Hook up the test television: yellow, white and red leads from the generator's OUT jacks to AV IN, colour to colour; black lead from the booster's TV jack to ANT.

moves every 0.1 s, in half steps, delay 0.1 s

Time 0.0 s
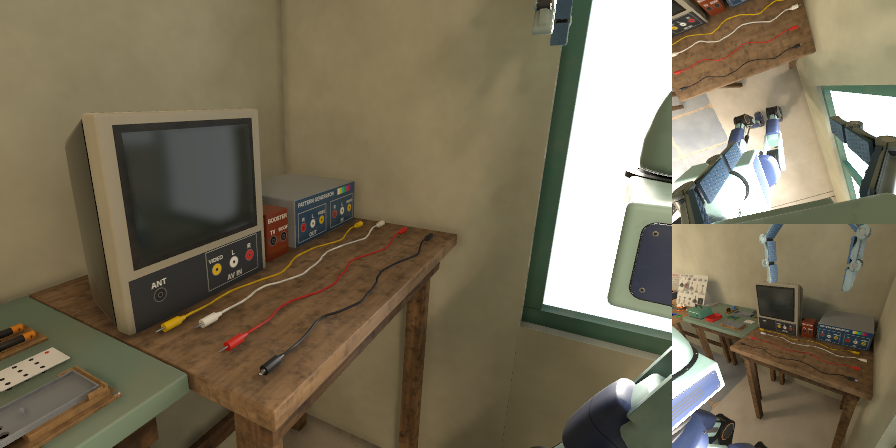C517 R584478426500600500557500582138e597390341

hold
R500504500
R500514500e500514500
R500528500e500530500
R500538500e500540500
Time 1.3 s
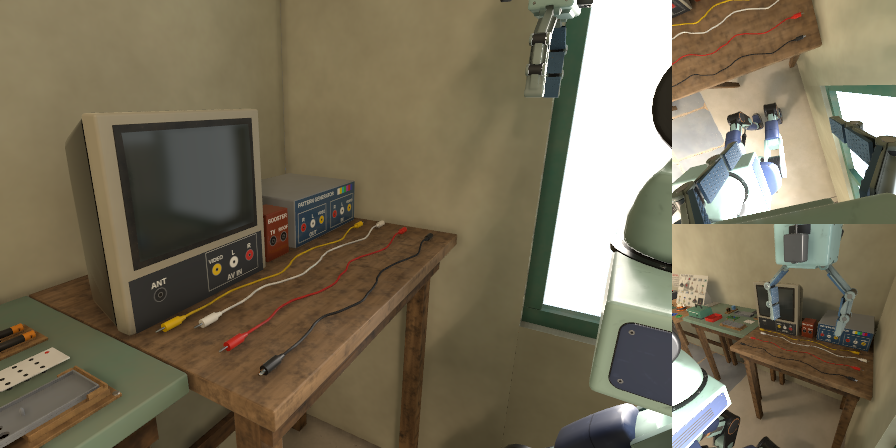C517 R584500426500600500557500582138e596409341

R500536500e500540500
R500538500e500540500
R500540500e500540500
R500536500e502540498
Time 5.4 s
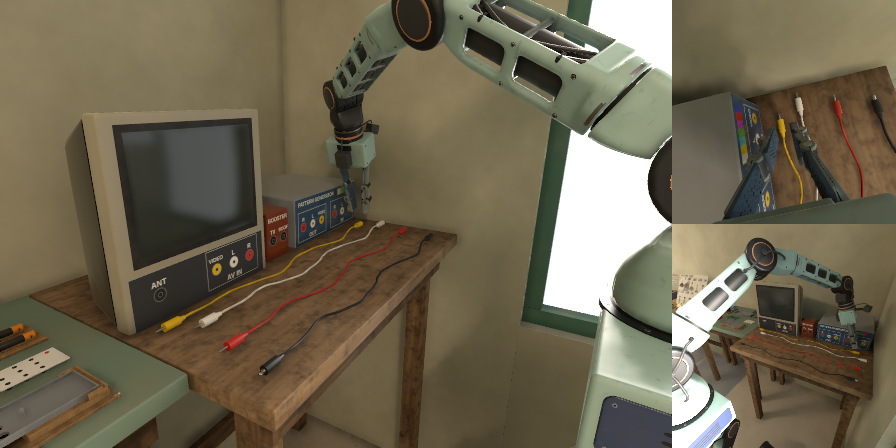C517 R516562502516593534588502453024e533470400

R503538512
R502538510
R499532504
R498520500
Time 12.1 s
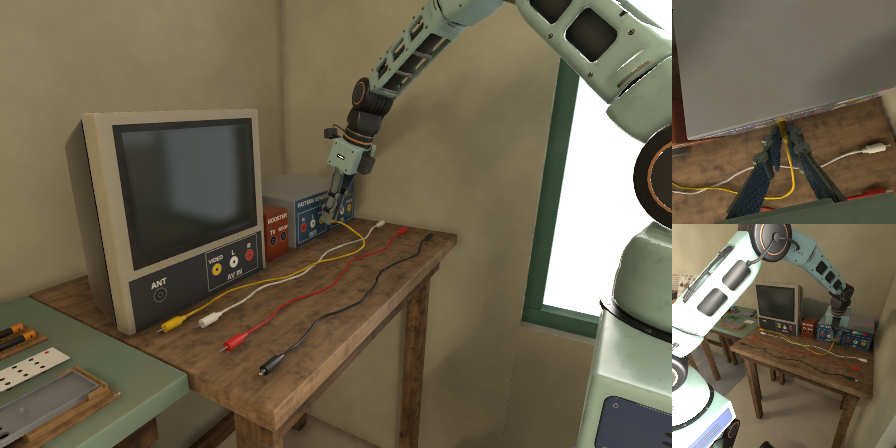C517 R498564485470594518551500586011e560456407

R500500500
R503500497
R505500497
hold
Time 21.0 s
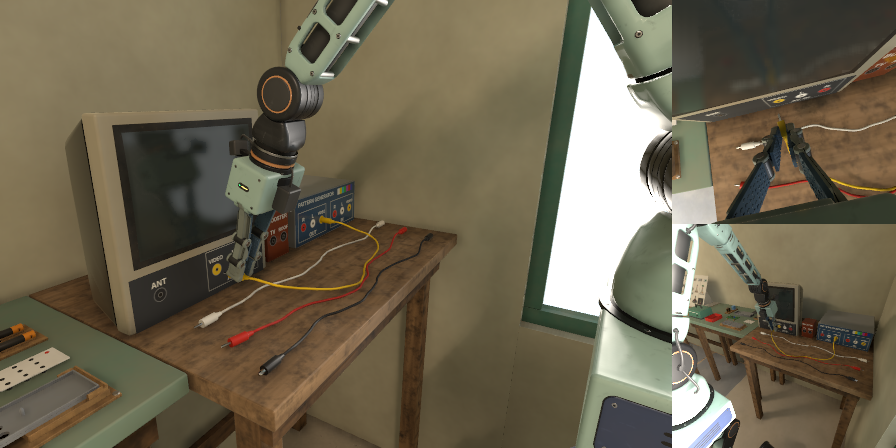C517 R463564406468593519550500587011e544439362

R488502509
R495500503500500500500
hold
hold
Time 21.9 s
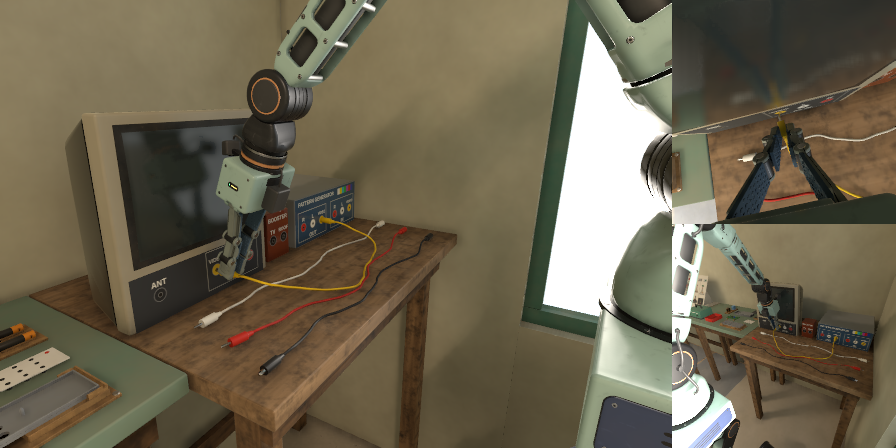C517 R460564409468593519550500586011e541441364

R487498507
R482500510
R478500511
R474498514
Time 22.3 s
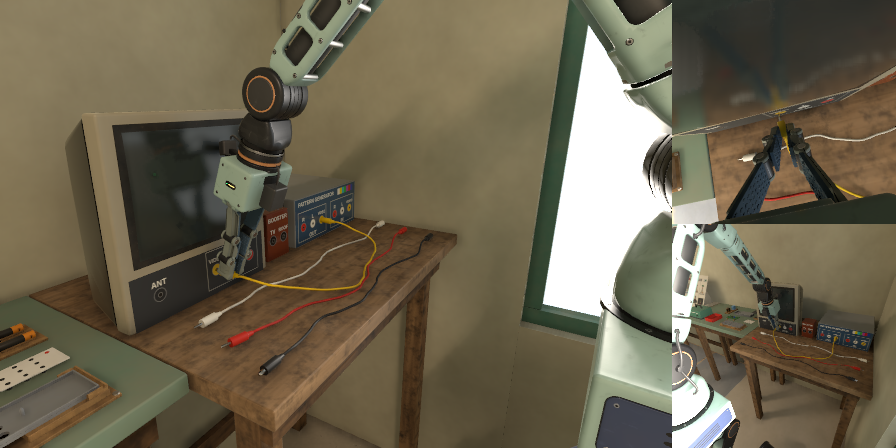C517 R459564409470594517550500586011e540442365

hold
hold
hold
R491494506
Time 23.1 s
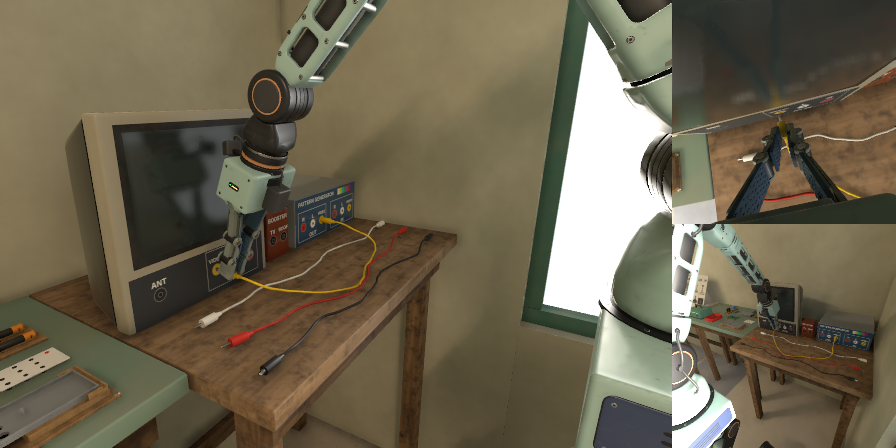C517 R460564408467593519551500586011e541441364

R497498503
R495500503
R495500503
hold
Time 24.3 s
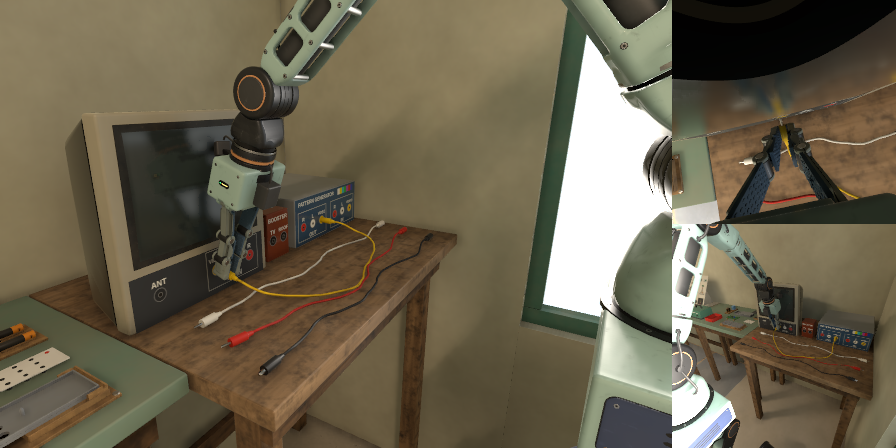C517 R458564409471594516550500587012e538443366

R486488511
R495490505
R500490502
R506490501
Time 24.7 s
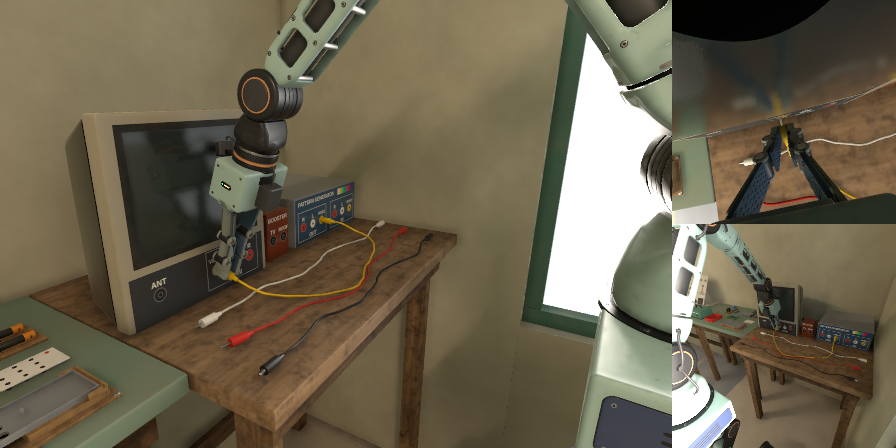C517 R458564409469593518550500586011e539443365

R506496499
hold
hold
hold
R502500498
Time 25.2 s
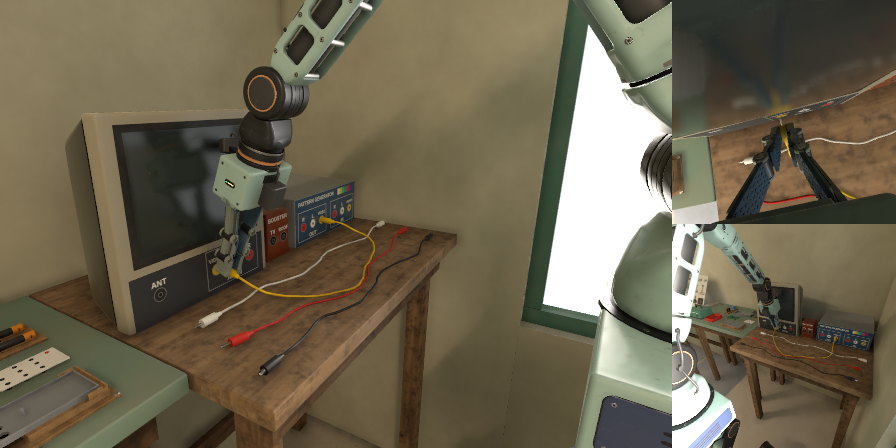C517 R458563409467593519551500586011e540441364

R507500496
R518502490500498500500
R527504484500496500500
R534508478500488500500
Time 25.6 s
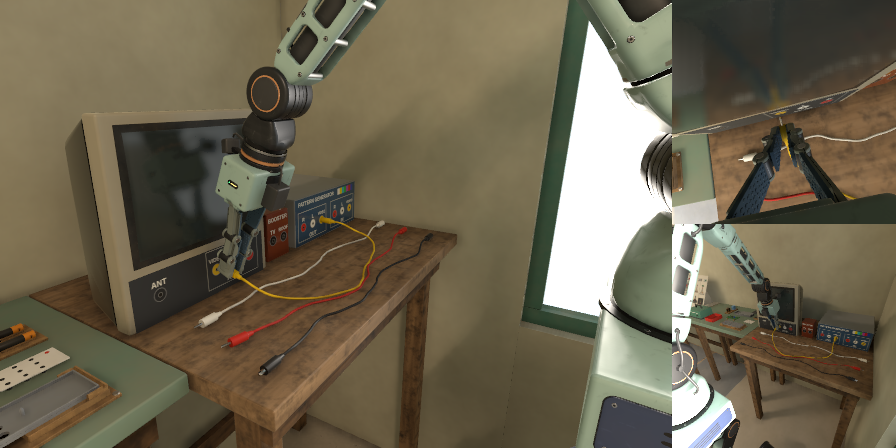C517 R460563408467593519550500587011e542440364

R539514473500478500500
R541520470500472500500
R537522471500472498500
R526524480500480498500
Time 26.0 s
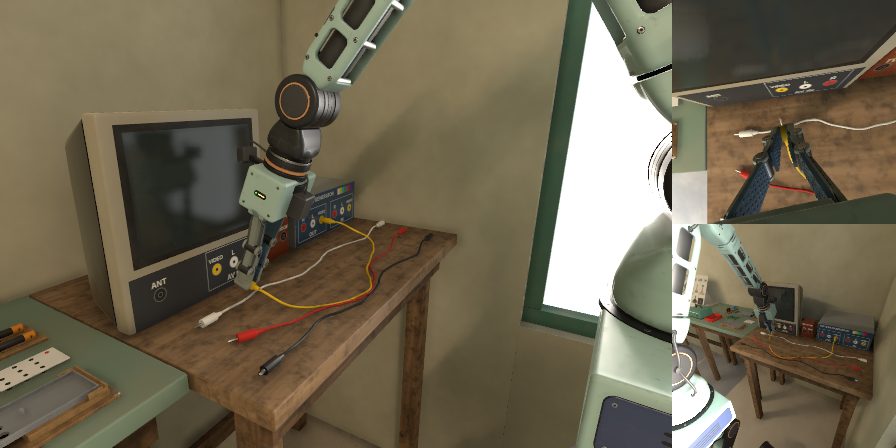C517 R468566402465592514537500593011e548438367

R518522488500488500500
R512522491
R507518494
R503512497
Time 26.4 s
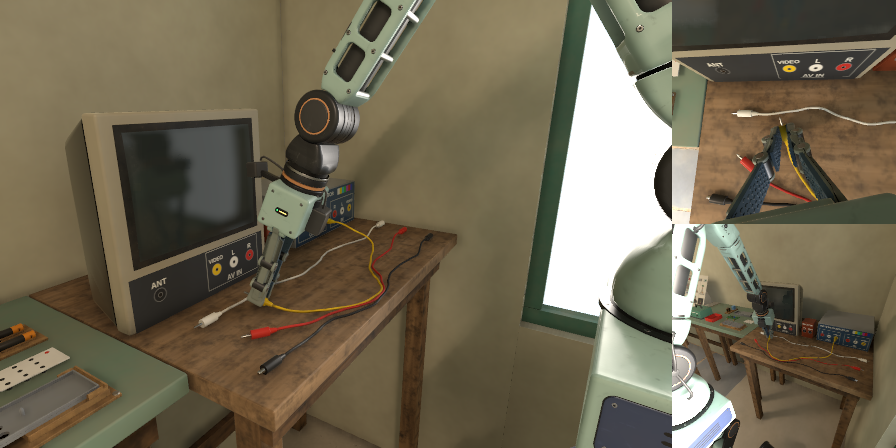C517 R473571399464593510527500596011e549438370

R504506499500500500516
hold
hold
R498500500
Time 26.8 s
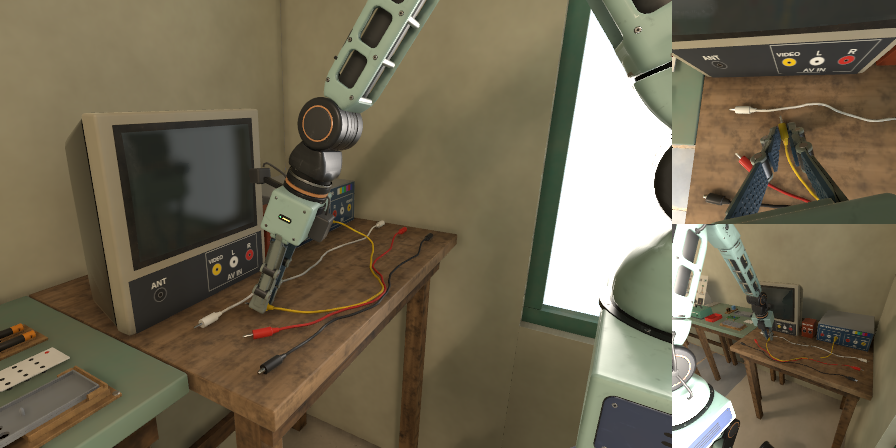C517 R474573398464593510527500596021e549438371

hold
hold
hold
hold
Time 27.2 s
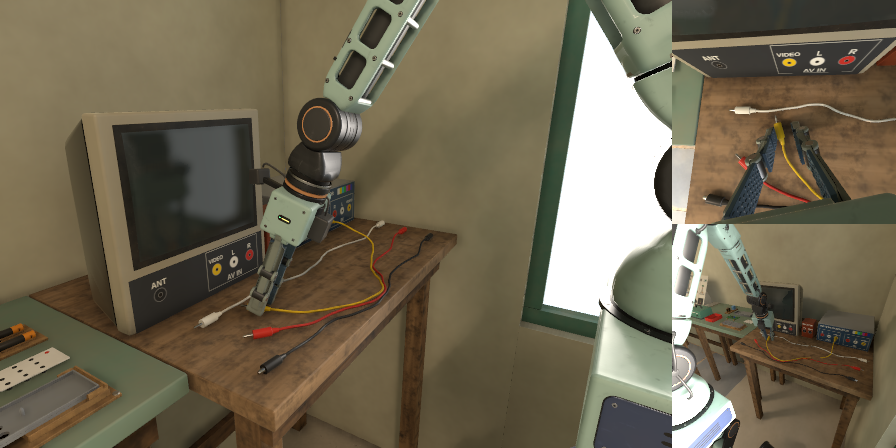C517 R473573398464593510527500596028e549438371

R499500496
R501502494
R501504494500498500500
R499504494
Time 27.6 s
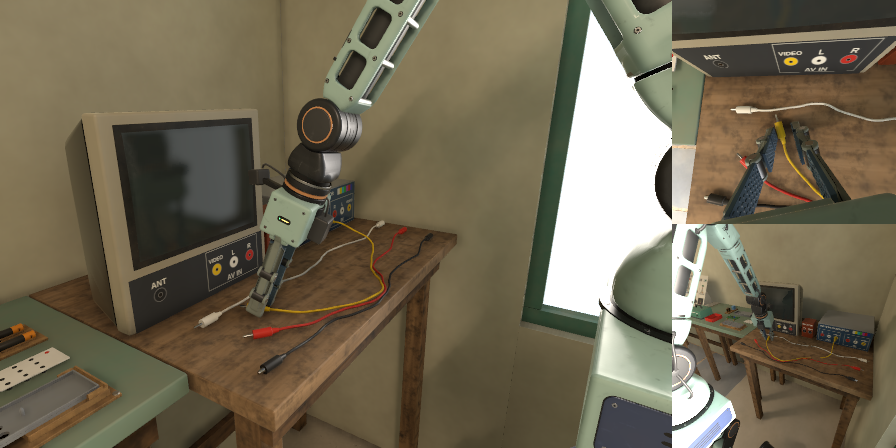C517 R473573398463593510527500596028e548438370

hold
hold
hold
R500504498498500498490
hold
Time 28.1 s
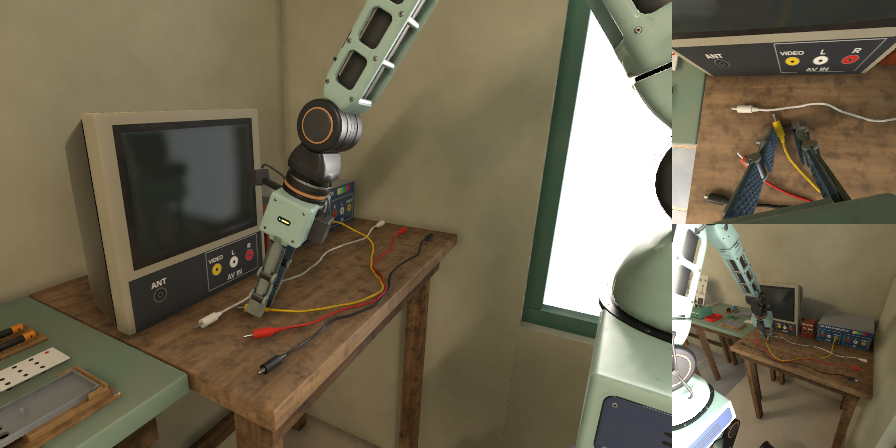C517 R473573397463592510526499597028e548438370

hold
hold
R500502498500500500482
hold
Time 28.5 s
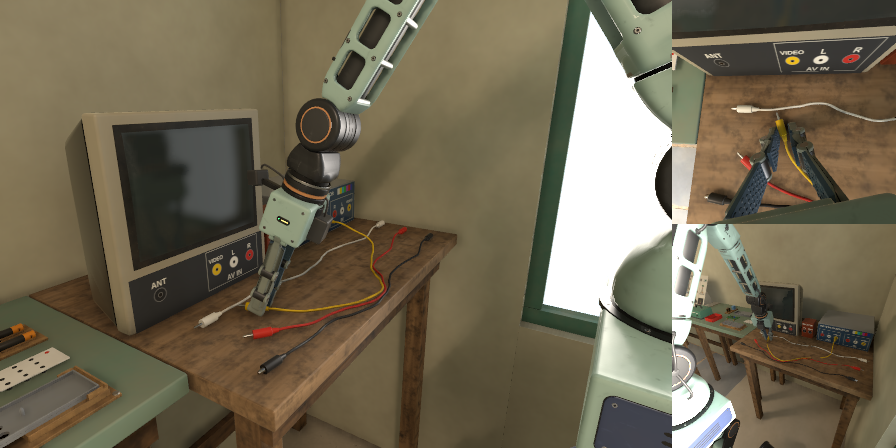C517 R473573397464593510526500597018e548439371

hold
hold
hold
R502498500
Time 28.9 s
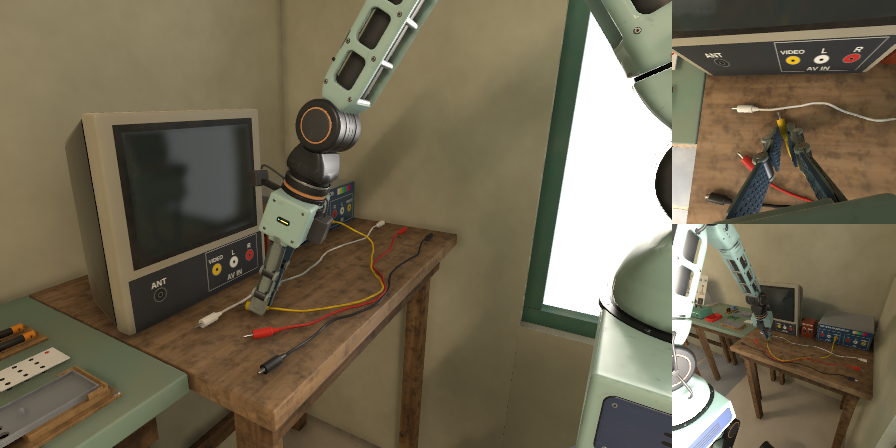C517 R473573397464593510526500597012e548439370

R504490499
R504474499500502500500
R506458501500506500500
R500448508500516500500
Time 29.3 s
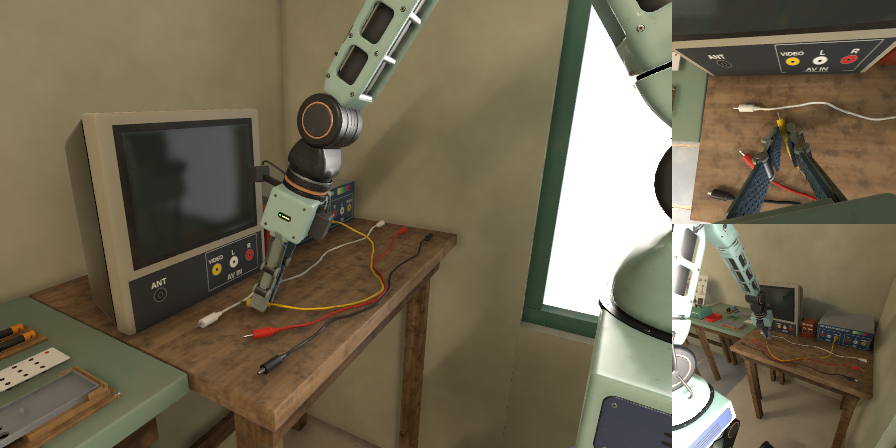C517 R474571397464593510527500596011e550437369

R491450514500524500500
R477470524500528500500
R466494530500526500500
R461514527500518500500
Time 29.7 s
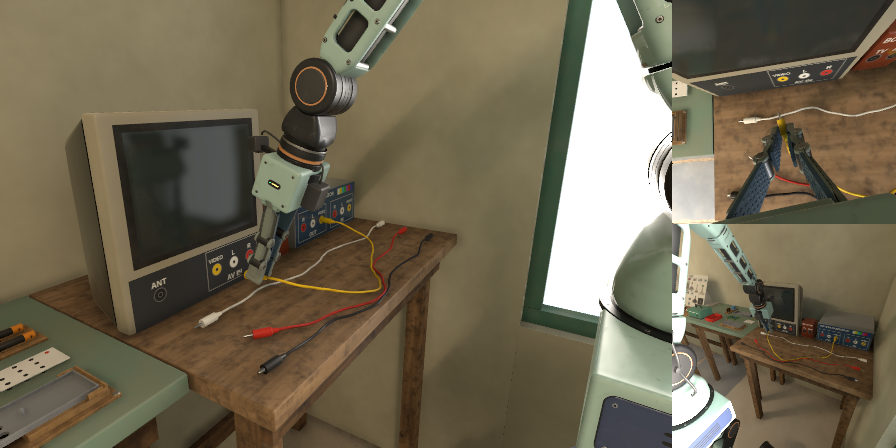C517 R472561400466593516542500591011e552434362

R464520522500512500500
R473516518
R480510511
R487504507
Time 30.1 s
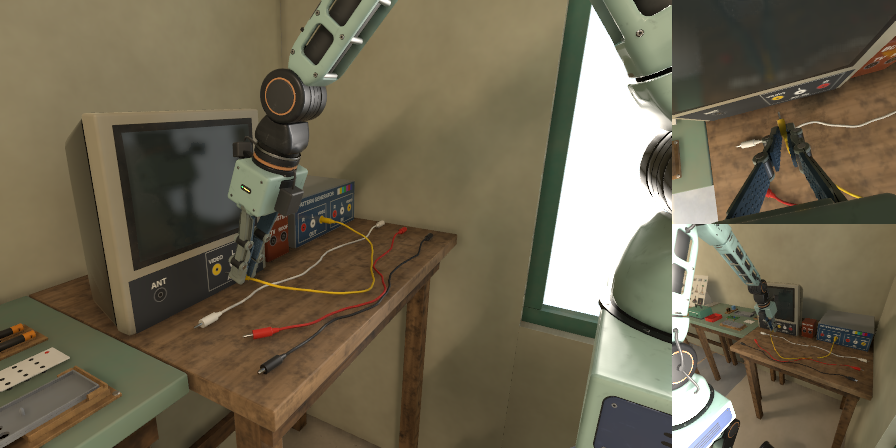C517 R464564405468593519551500586011e543439363

hold
R498500500
hold
R500500500
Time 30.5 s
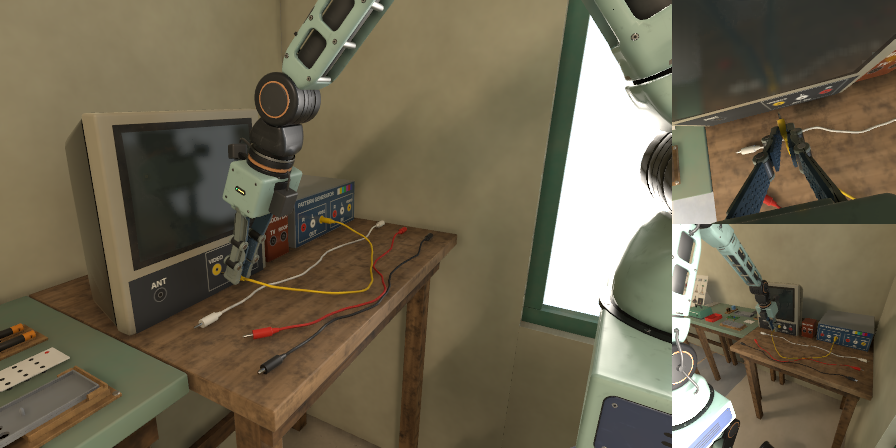C517 R463565406468593519551500586011e542440363

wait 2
R495496505
R492496510
R490498508
R489498507
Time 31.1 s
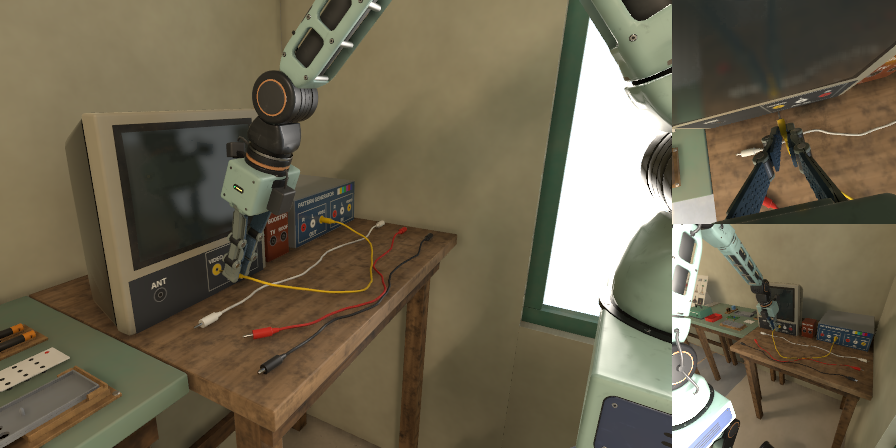C517 R462564408468593519551500586011e542440364

R489498507
R489500507
R489500507
R486500509
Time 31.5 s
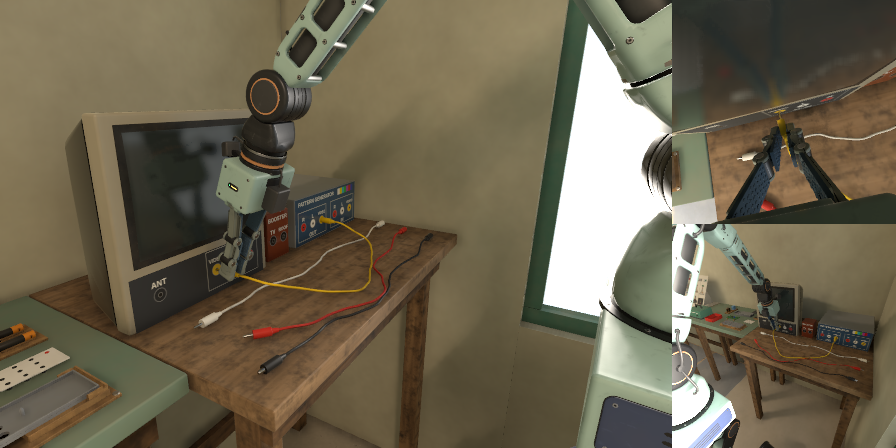C517 R460564408469593518550500586011e541441365

hold
R486498509
hold
hold
R497498505
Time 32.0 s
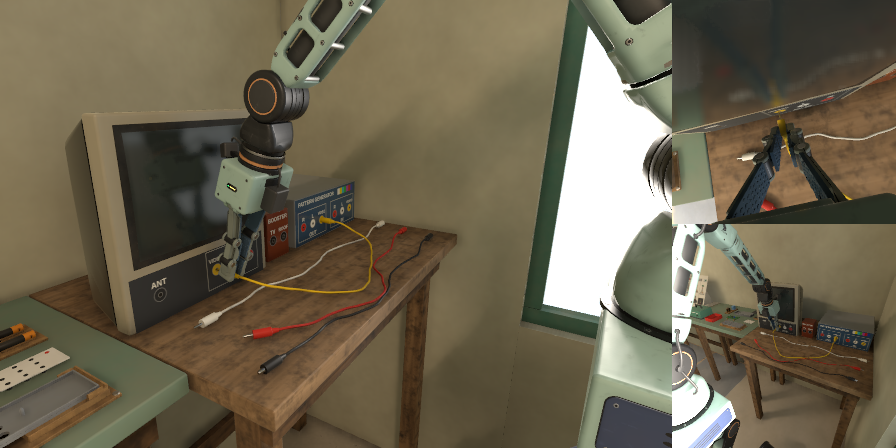C517 R460565408470594518550500586011e540442365

R504500499
R506496499
R504494499
R498496500
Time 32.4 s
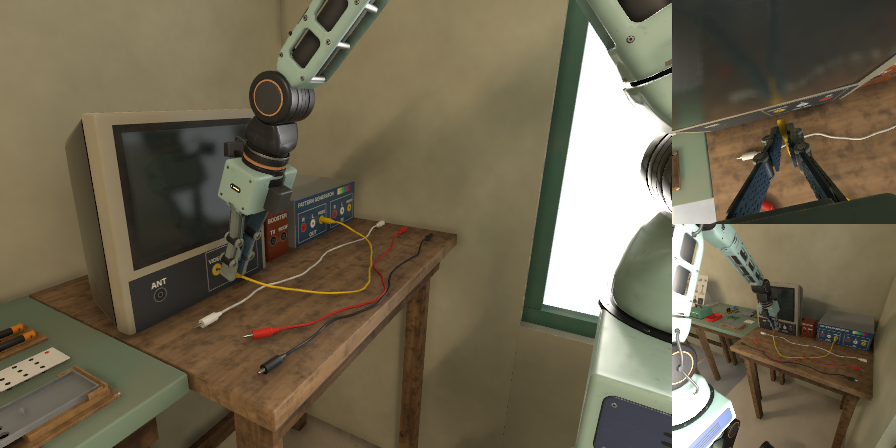C517 R461564408468593519551500586011e541441364

R497500503
R495500503
R495498503
hold
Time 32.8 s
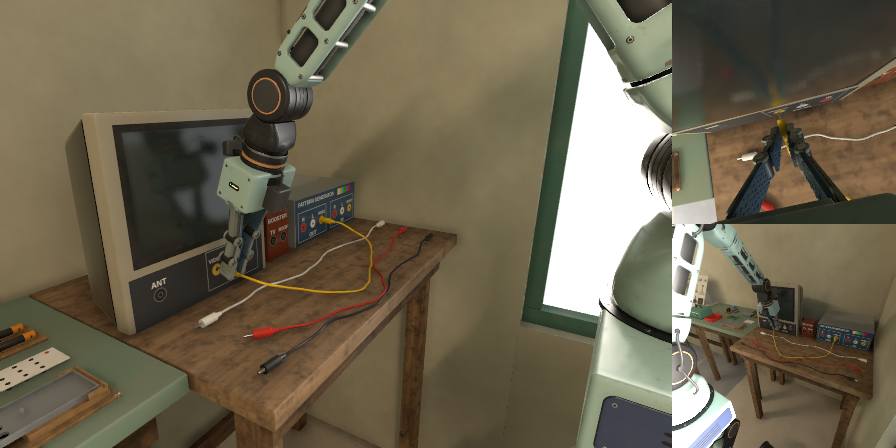C517 R460564409468593518551500586011e541441365

hold
R500500500
R503500497
R505504497
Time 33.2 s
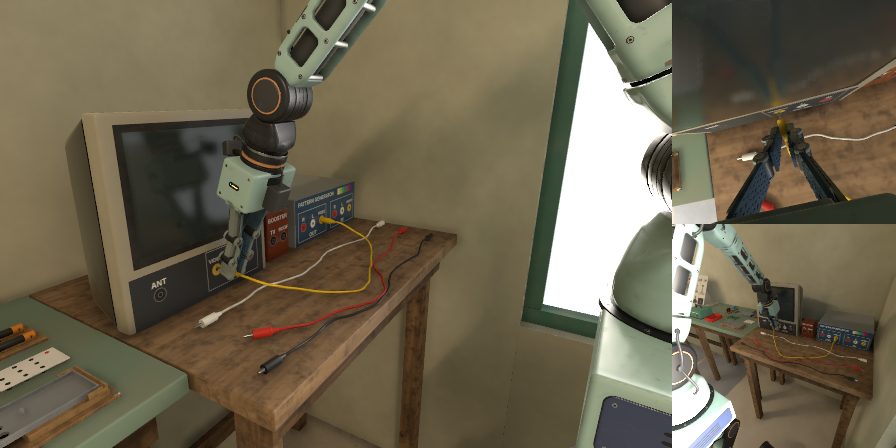C517 R460564409468593519550500586011e541441365

R502510498
R498508500
R497502503
R495500503
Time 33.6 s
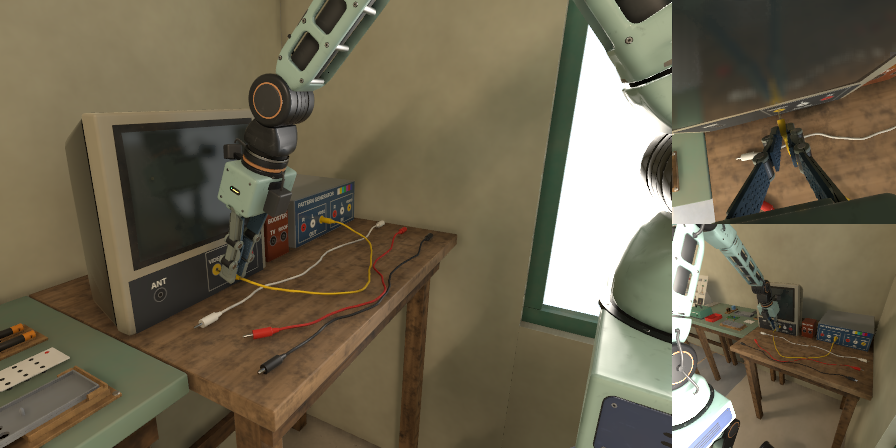C517 R460565408468593519550500586011e541441365

R495500503
hold
R496498501
hold
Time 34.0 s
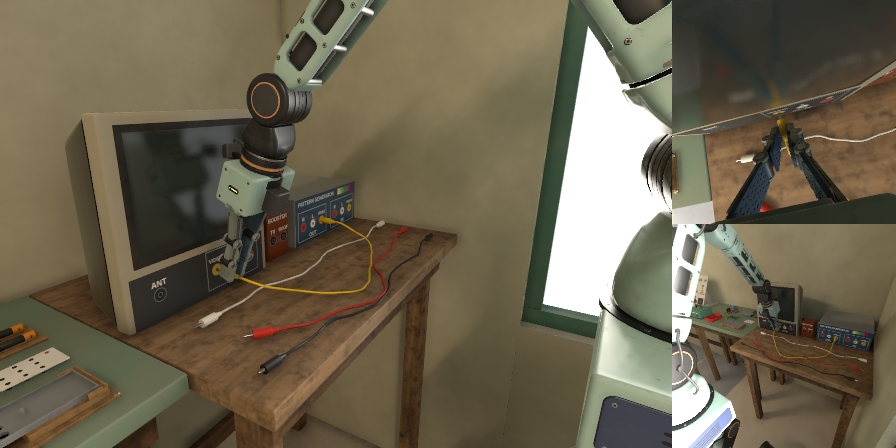C517 R460565409468593519551500586011e540442365

hold
R489498507
R478498513
R474498514
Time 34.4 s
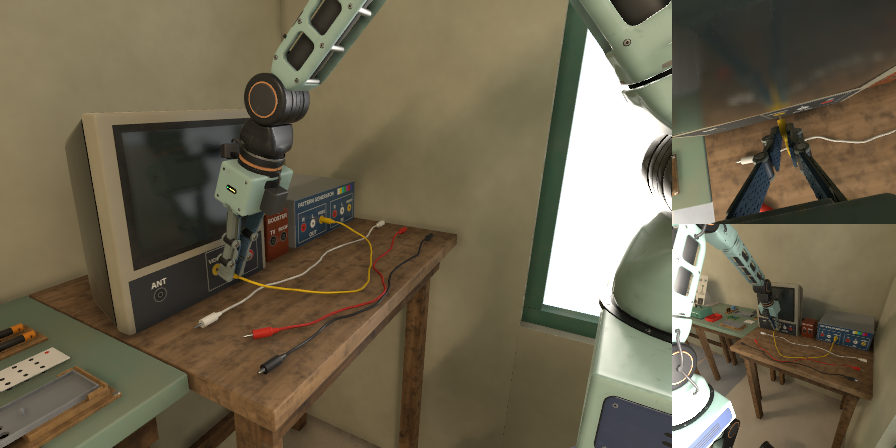C517 R459565410469593518551500586011e540442365

R474496514
R474496514
hold
hold
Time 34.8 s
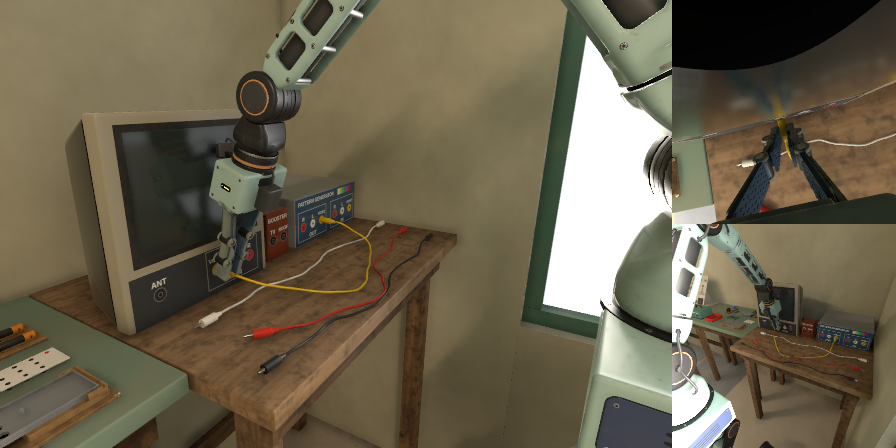C517 R458565410470594517551500586011e538444366

R489498507
R498500500
R503500497
R507500496
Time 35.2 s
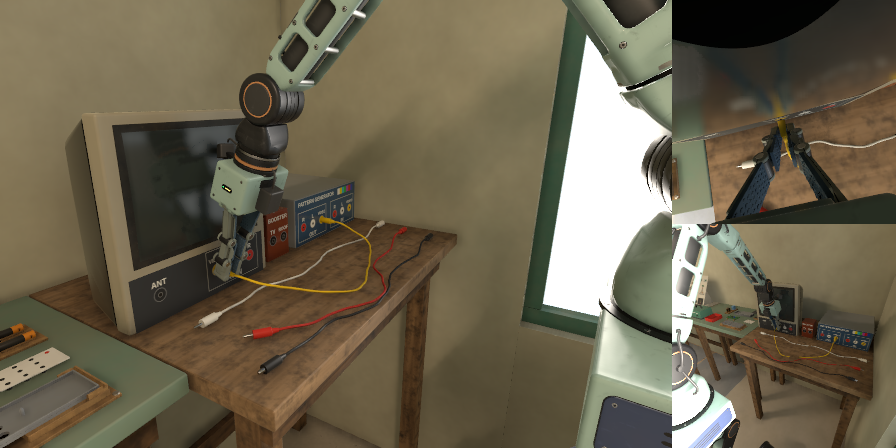C517 R457565410468593519551500586011e538443366

R509500496
hold
hold
R498498500
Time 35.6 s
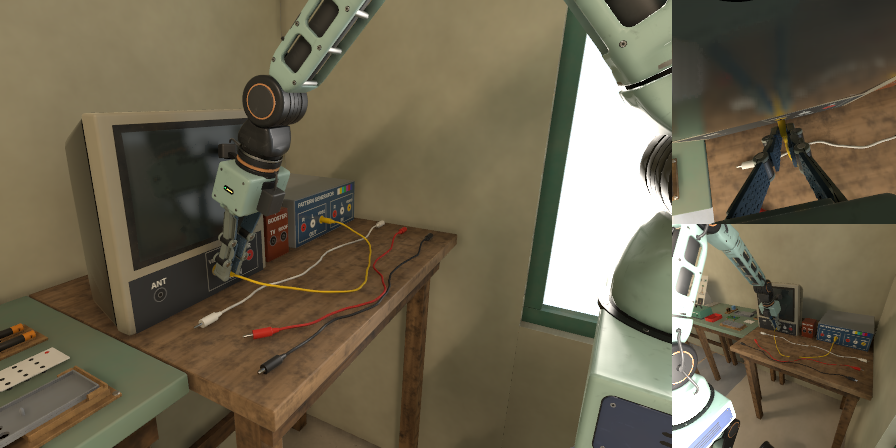C517 R457565410467592519550500586011e539442366

R489496507
R482496510
R476496513
R476496513
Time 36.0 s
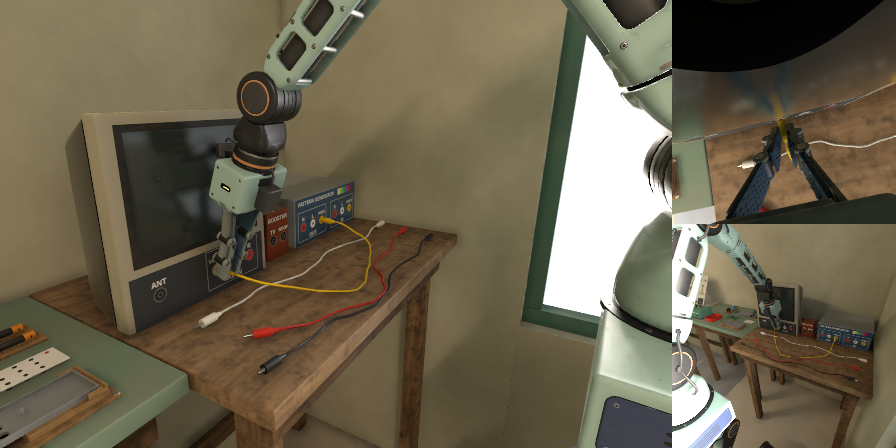C517 R457565411470594518551500586011e538444366

hold
hold
R489498507
R497500503
R502502500
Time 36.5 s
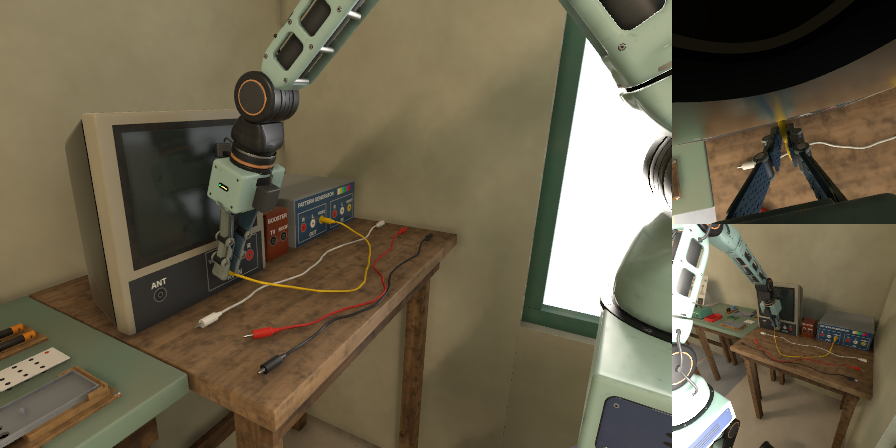C517 R457565411470594518551500586011e538444366

R505500497
hold
hold
R500498500500500500500
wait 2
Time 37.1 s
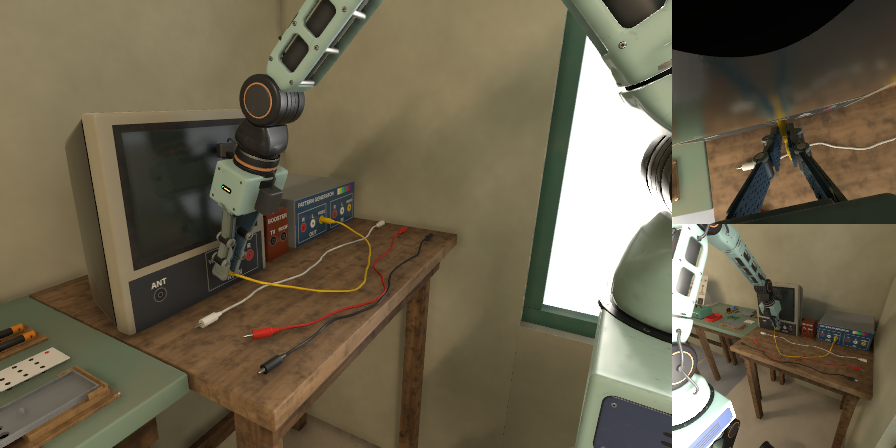C517 R457565411468593519551500586011e539443366

hold
R500500500
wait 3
R500500500500500500510
hold
hold
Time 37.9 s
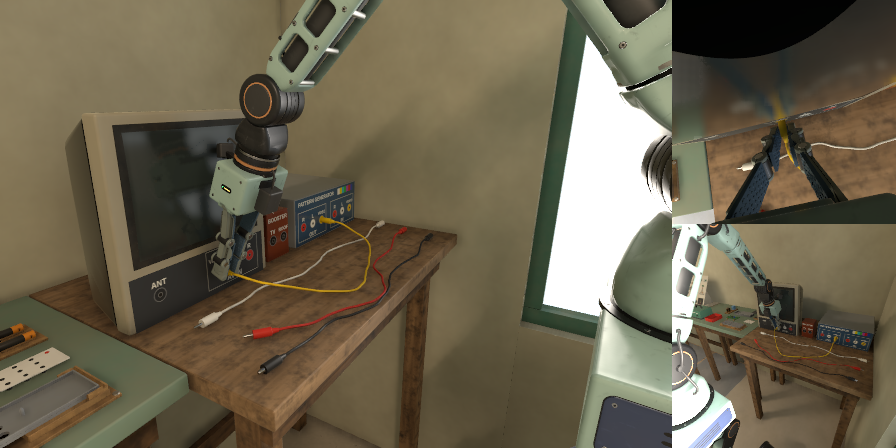C517 R457565411467593519551500586018e538443366

hold
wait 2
R505496497
R509492494
R515480493
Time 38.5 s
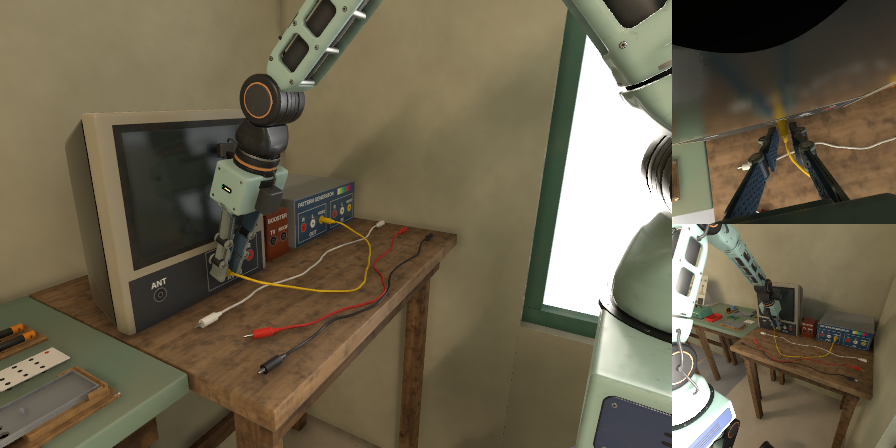C517 R457565410468593519551500586021e539443366

R521470493500502500506
R531462503500508500500
R541462518500514498500
R551472546500526498500
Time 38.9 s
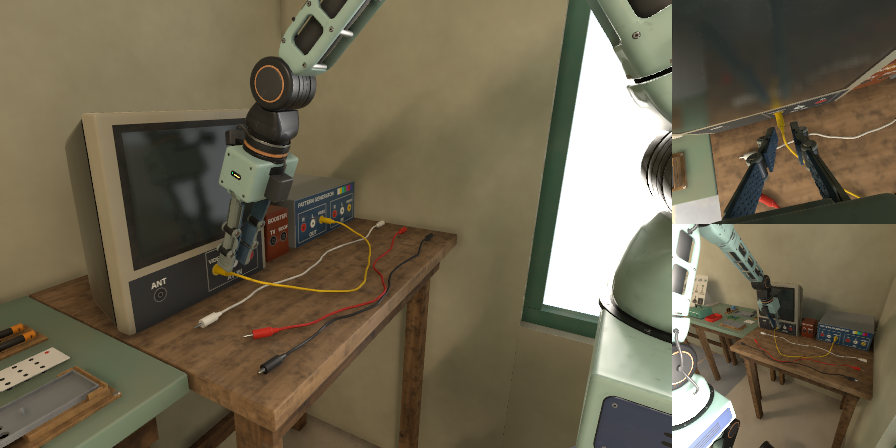C517 R462559410468593520553500585028e544439363

R557484573500538500500
R562494593500546500500
R563498601500550498500
R564500604500552498500
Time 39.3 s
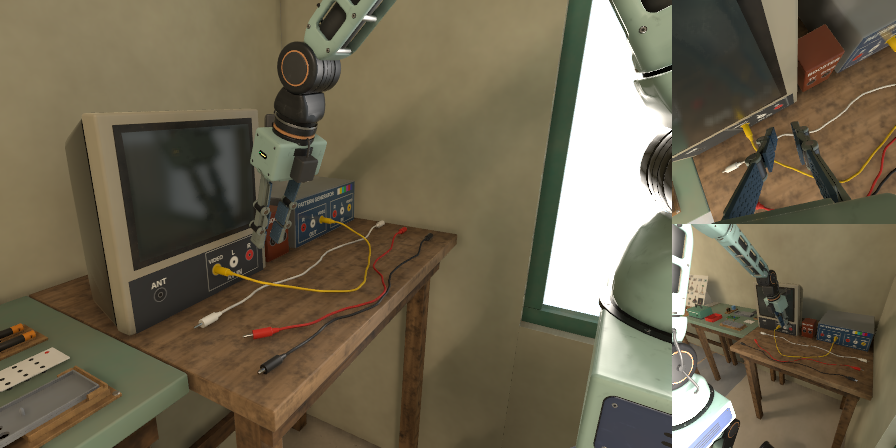C517 R475554424474593527573500568028e548436362

R567500608500552500500
R567498608502552500500
R567500606502552500500
R564500604502552500500
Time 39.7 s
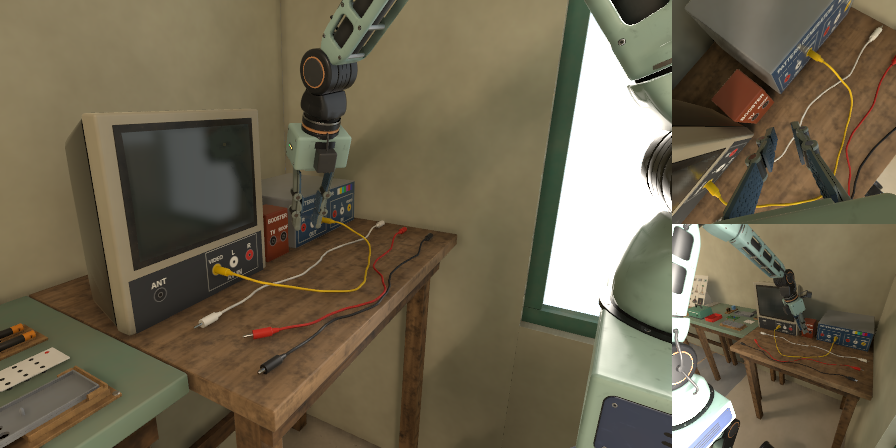C517 R490554447487593535594500534028e544439367

R566500604500552500500
R566498604500552500500
R567500606502552500500
R566500604502552500500
